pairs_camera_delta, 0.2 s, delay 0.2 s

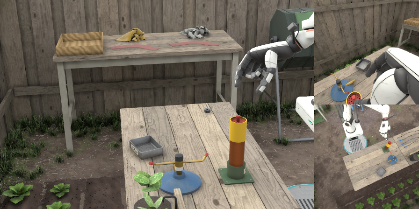R 321 -67 1576, -43 90 -6, -67 -27 69, 45, tips 21 21 177, 21 113 178, 9 61 105, -14 57 92, -30 56 84. Base. Camera 890, -3 -92 -38

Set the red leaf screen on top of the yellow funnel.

position x=+13 y=-33 z=+0 rotation rx=+0.2 ry=+0.1 rz=-0.1 grip=+15 thumb thumb_x=+0 thumb_y=-10 thumb_z=+0 index index_x=+0 index_y=+9 index_z=+0 middle middle_x=+0 middle_y=+0 middle_z=-1 ring ring_x=+0 ring_y=+0 ring_z=+2 little little_x=+0 little_y=+0 little_z=+0 | base forward=+0 left=+0 turn_left=+0.0
